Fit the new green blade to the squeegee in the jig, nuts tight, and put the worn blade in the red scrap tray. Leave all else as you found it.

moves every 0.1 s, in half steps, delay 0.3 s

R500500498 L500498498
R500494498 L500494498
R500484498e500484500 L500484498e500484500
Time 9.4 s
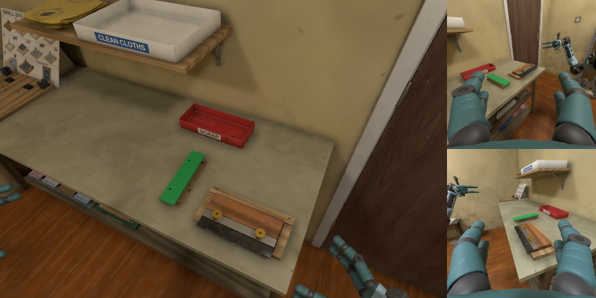C547 R543638299430507571571504570112t519434631i519566631m481566631r481434631e559698225 L383626320596510525524507403111t519566631i519434631m481434631r481566631e334681260

R500468498e500468500 L500468498e500470500
R500450498e500452500 L500450498e500452500
R500436498e504440501 L500436498e498438502
R500432498e505436503 L500432498e498434502
R500432498e504436501 L500432498e498436502
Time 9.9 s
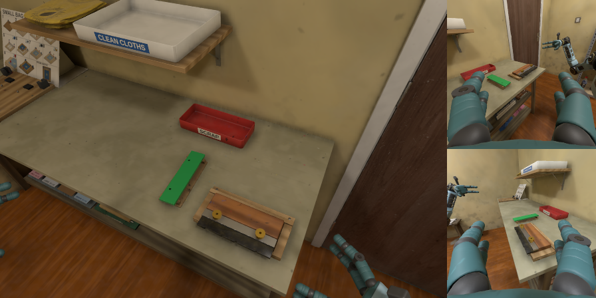C547 R543636299429507571571504570112t519434631i519566631m481566631r481434631e559696225 L383624320596510525524507403111t519566631i519434631m481434631r481566631e334679260

R500438498e502440502 L500438498e500440500
R500440498e500442500 L500440498e500442500
R500442498e500442500 L500442498e500442500
R500442498e500442500 L500442498e500442500
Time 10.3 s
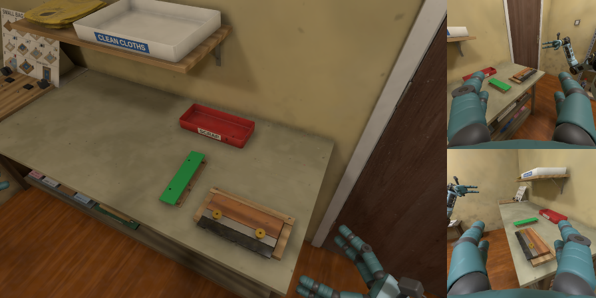C547 R543626299429507571571504570112t519434631i519566631m481566631r481434631e560686225 L383614320596510525524507403111t519566631i519434631m481434631r481566631e333669260

R500442498e500442500 L500442498e500444500
R502442498e500444500 L501442496e500444500
R502448498e498448498 L501448496e502448500
R500458498e491456497 L500458498e504458497
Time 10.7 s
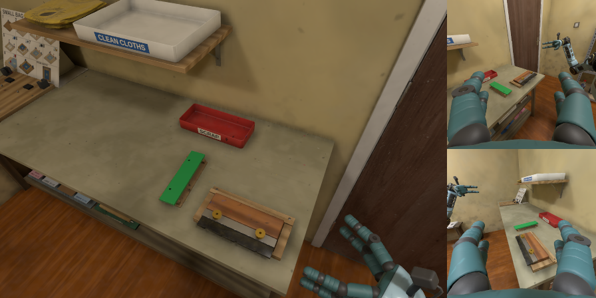C547 R543616299429507571571505570112t519434631i519566631m481566631r481434631e560677225 L383604320596510525524507403111t519566631i519434631m481434631r481566631e333660260

L500474498
hold
hold
hold
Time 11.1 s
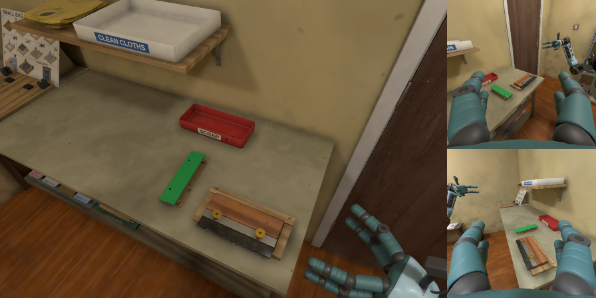C547 R543608299429507571571504570112t519434631i519566631m481566631r481434631e560669225 L383596319596510525525507403111t519566631i519434631m481434631r481566631e333651260

hold
B503501498
B510503493
B522506485
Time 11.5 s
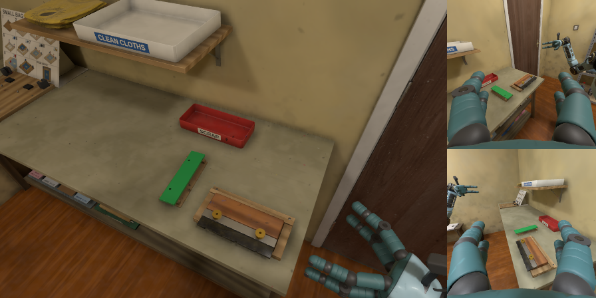C547 R543607299430507571571505570112t519434631i519566631m481566631r481434631e559667225 L383595320596510525524507403111t519566631i519434631m481434631r481566631e334650260

B533509478
B544512471
B551514465
R500500502 B557515461
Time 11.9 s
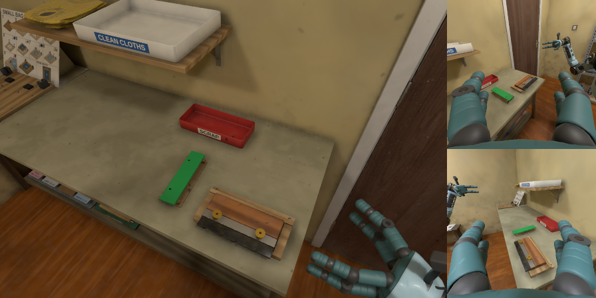C547 R544606301432507573573504568112t519434631i519566631m481566631r481434631e559667227 L385594326597510522522507403111t519566631i519434631m481434631r481566631e334650266

B560516459
B562516459
B560516460
B556515462
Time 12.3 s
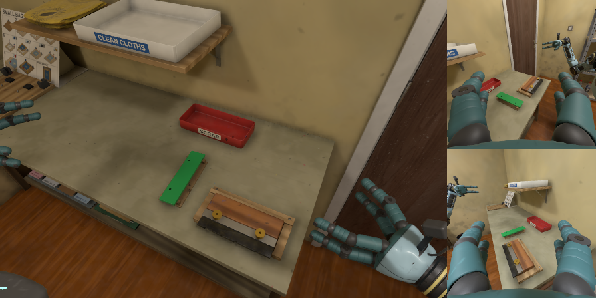C547 R550607314440507579580504560112t519434631i519566631m481566631r481434631e557667237 L395595356599510512511507401111t519566631i519434631m481434631r481566631e337650299

B550513466
B542511471
B532509478
B520506486
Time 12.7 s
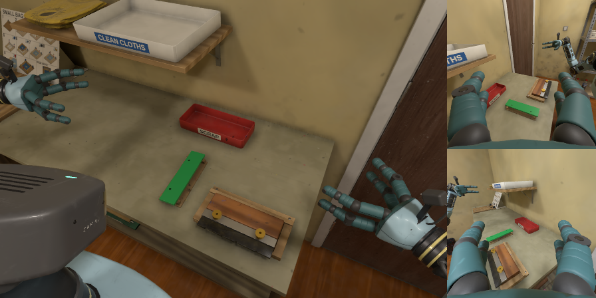C547 R558607327449508586586505551112t519434631i519566631m481566631r481434631e556667250 L409595387599510500500507400111t519566631i519434631m481434631r481566631e345650337

B509503494
hold
hold
hold
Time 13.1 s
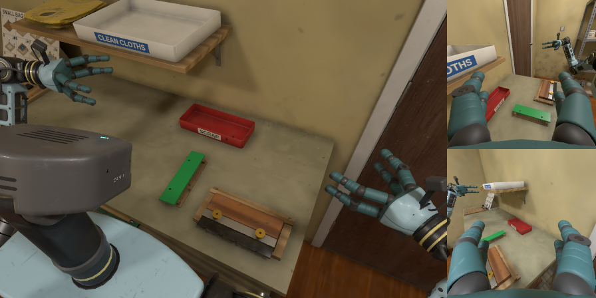C547 R563607333454508589589505546112t519434631i519566631m481566631r481434631e556667257 L417595402599510495494506400111t519566631i519434631m481434631r481566631e352650358

hold
hold
hold
hold
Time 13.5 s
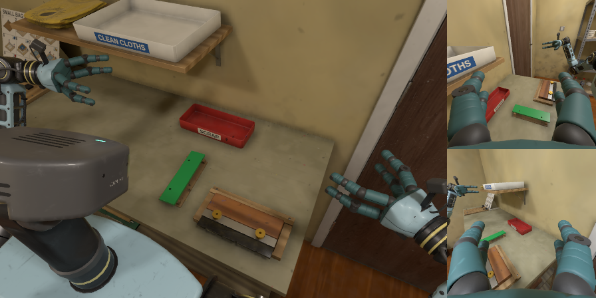C547 R563607332454507589589504546112t519434631i519566631m481566631r481434631e556667257 L417594401599510495494507400111t519566631i519434631m481434631r481566631e352650359

R495502497493500505500t500504500i500496500m500496500r500504500 L505504493505500503500t500495500i500505500m500505500r500495500
R492508499484502513500t500512500i500488500m500488500r500512500 L514510488507502507500t500488500i500512500m500512500r500488500
R482516499468506527500t500512500 L529520477517502516500t500488500i500512500m500512500r500488500
R474524500452510542500t500511500i500489500m500489500r500511500 L543530465524504525500t500489500i500511500m500511500r500489500
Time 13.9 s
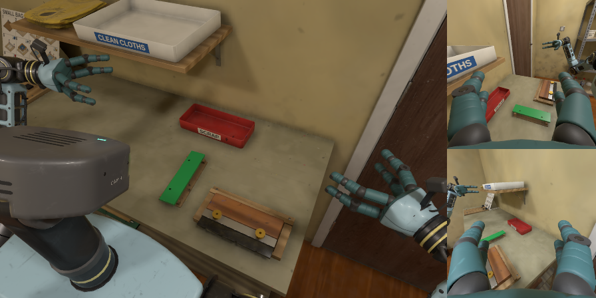C547 R563607332454507589589505546112t519434631i519566631m481566631r481434631e556667257 L417595401599510495494507400111t519566631i519434631m481434631r481566631e352650359

R462532500432516557500t500511500i500490500m500490500r500510500 L561544452534506535500t500489500i500511500m500511500r500489500
R454542501416524570500t500511500i500489500m500489500r500511500 L576556442541510542500t500489500i500511500m500511500r500489500
R447548500405536578500t500511500i500489500m500489500r500511500 L587564434546516547500t500489500i500511500m500511500r500489500
R443554501399546581500t500511500i500490500m500490500r500510500 L594570429549520551500t500489500i500511500m500511500r500489500
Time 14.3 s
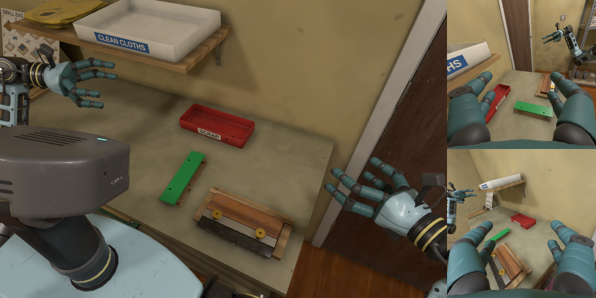C547 R560610333455517588588526540088t519449631i519553632m481553632r481447632e557665254 L422598398598520495492515401087t519551631i519447631m481447631r481553631e352649359

R441556501397558581500t500511500i500490500m500490500r500510500 L596572426547524553500t500489500i500511500m500511500r500489500
R440560503399568577500t500511500i500489500m500489500r500511500 L596576426547526553500t500489500i500511500m500511500r500489500
R440562503400576572500t500505499i500489499m500489499r500511499 L596578426545530554500t500495500i500510500m500510500r500490500
R440564503403584568500t500504499i500495499m500495499r500505499 L596580428543532552500t500496500i500505500m500505500r500495500
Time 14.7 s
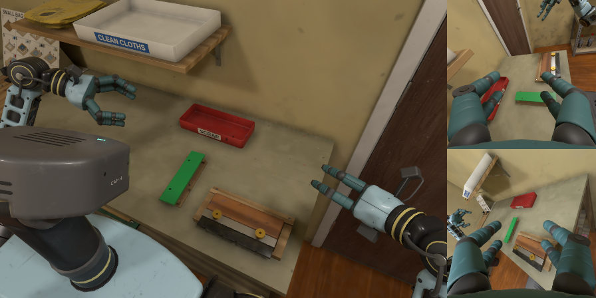C547 R552618333459543581571570499062t519463632i519541632m481541632r481459632e560657247 L436609388589545495478534409060t519537631i519460631m481460631r481540631e350645360

R442564505408592561500 L598582428539536553500t500496499i500505499m500505499r500495499
R442566507411600554500t500508499i500490498m500490498r500510498 L600584426537538555500t500488497i500516496m500516496r500484496
R445566511414608548500t500501500i500497500m500497500r500503500 L602588425535542555500t500499500i500502500m500502500r500498500
R447570512419614539500t500508498i500486497m500486497r500514497 L601590423533544556500t500503501e659470560
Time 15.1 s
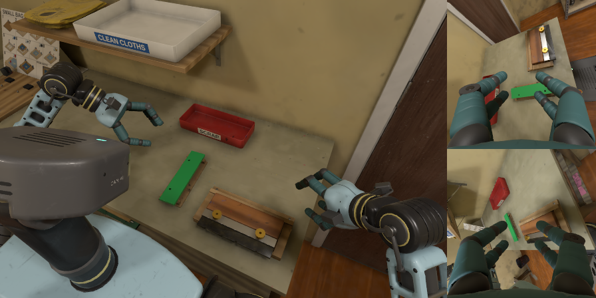C547 R543628334467569564528572437044t519471631i519531631m481531631r481469631e565644242 L451622377571570496453543423043t519529631i519470632m481470632r481530632e356637368

R446574515424618530500t500497501i500502501m500502501r500498501 L601594423529546554500r500506501e658450542
R443580513427622524500e502332579 L600598426527546555500e654442528
R438586506433624514500e487336599 L598602426523546553500i500498500m500498500e656438514
R435592500438624506500e476352615 L592606431518546552500e657446496
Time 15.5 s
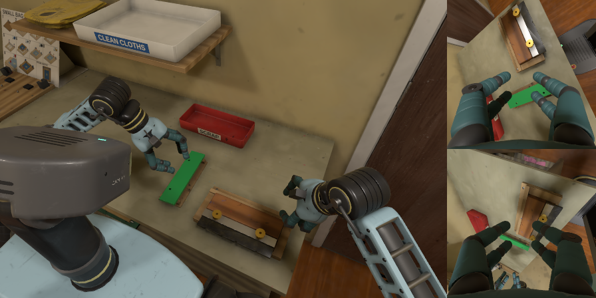C547 R535640335479588542468534412029t519477630i519522630m481522630r481478630e570624245 L467636366547588496425537444035t519526631i519474631m481474631r481526631e378634380

R441586495449612498500 L583596438513542546500
R448576492459596494500 L571586446510536539500e627472474
R460558492471572494500 L552564459507528529500e593476475
R471540496481550495500 L536546470505520519500e564480480
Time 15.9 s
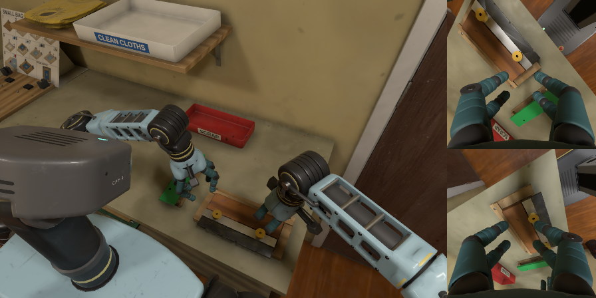C547 R526654336493598516416503445039t519472631i519527631m481527631r481473631e569598258 L482652355518598498406516469039t519528631i519472631m481472631r481528631e403625384

R482522499491530497500 L520526483e538486486
hold
hold
L500500498500500500500
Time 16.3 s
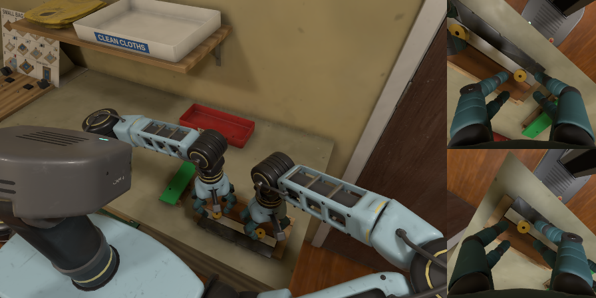C547 R521663334500600501402500481039t519472631i519527631m481527631r481473631e563585274 L490663349501600500401501484039t519528631i519472631m481472631r481528631e420621380

R498498498500500500500
hold
hold
hold
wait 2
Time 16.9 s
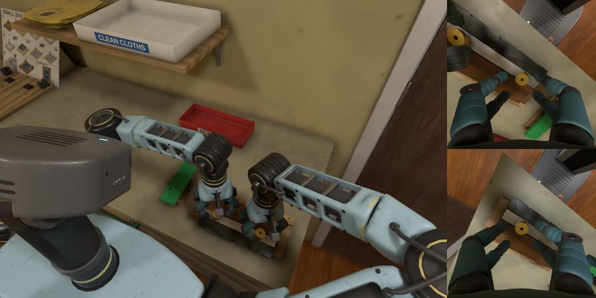C547 R520664334500600500401500485039t519472631i519527631m481527631r481473631e563584276 L491664349500600500401500485039t519528631i519472631m481472631r481528631e422620380

hold
R496498499 L496498499
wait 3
R498500498500508500500t500505500i500495500m500495500r500505500 L496502499500504500500t500494500i500505500m500505500r500495500
R498504498500516500500 L498506498500512500500
R498510498500534500500t500505500i500495500m500495500r500505500 L496512499500522500500t500494500i500505500m500505500
R498516500500550500500t500505500i500495500m500495500r500505500 L496516501500534500500t500494500i500505500m500505500r500496500
R498522500500566500500t500505500i500495500m500495500r500505500 L496522501498544500500t500494500i500505500m500505500r500496500
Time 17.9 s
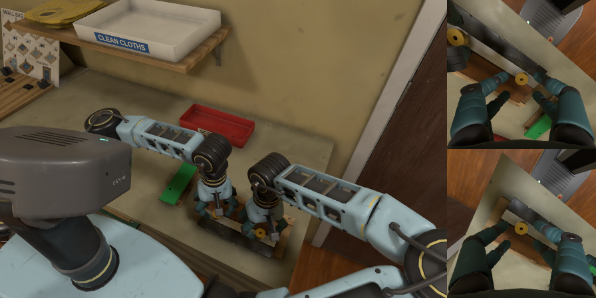C547 R520664334500600500401500487035t519475631i519526631m481526631r481474631e562584276 L491664348500600500401500486035t519525631i519474631m481474631r481526631e422620380

R496526501500576500500t500505500i500495500m500495500r500505500e491488518 L496526501498552500500t500494500i500505500m500505500r500496500
R498526500500578500500t500505500i500495500m500495500r500505500e491490518 L498528500500552500500t500494500i500505500m500505500r500496500
R498524498500574500500t500505500i500495500m500495500r500505500e489492518 L498526500500550500500t500494500i500505500m500505500r500496500
R498518498500558500500t500505500i500495500m500495500r500505500 L498520498500538500500t500494500i500505500m500505500r500496500
